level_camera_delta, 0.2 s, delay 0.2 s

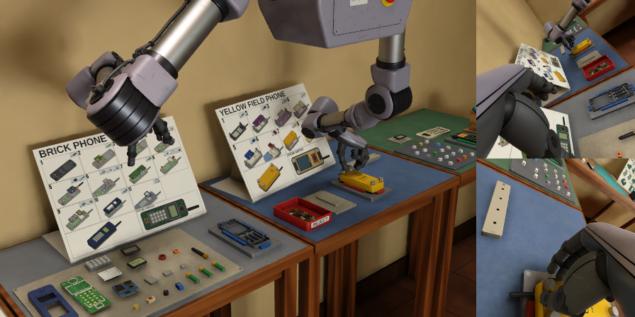R 342 711 1738, 0 100 0, 98 0 20, 23, tips 15 26 124, 22 65 125, 5 63 125, -12 41 59, -27 39 53. L -223 479 1300, 14 98 11, -64 17 -75, 96, tips 15 12 123, 26 -105 124, 5 -106 125, -16 -106 122, -40 -102 103. Base. Camera 767, -1 36 93, 100 3 0

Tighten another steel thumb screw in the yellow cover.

R500499500500491500499t500502500i500501500m500502500r500499506l500498506 L500500500t500500500m500500500
